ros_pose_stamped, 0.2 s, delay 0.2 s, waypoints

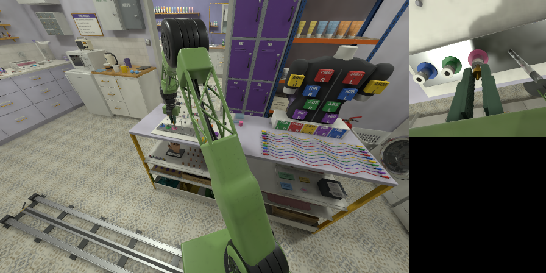R 892 166 918, 1 0 -100, -51 -86 0, 13. Base. Head -16 40. Camera 22 172 1495, 74 -21 -64, -27 -96 0
pose: {position: {x: 0.8918, y: 0.1660, z: 0.9180}, orientation: {x: 0.964, y: -0.267, z: 0.003, w: 0.001}}
gripper: {position: 0.0131}
base: {forward: 0.0000, left: 0.0000, turn_left: 0.000}
head: {pan: -0.273, tilt: 0.697}

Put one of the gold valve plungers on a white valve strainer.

pose: {position: {x: 0.8918, y: 0.1660, z: 0.9100}, orientation: {x: 0.964, y: -0.267, z: 0.003, w: 0.001}}
gripper: {position: 0.0111}
base: {forward: -0.0002, left: -0.0003, turn_left: 0.000}
head: {pan: -0.274, tilt: 0.697}
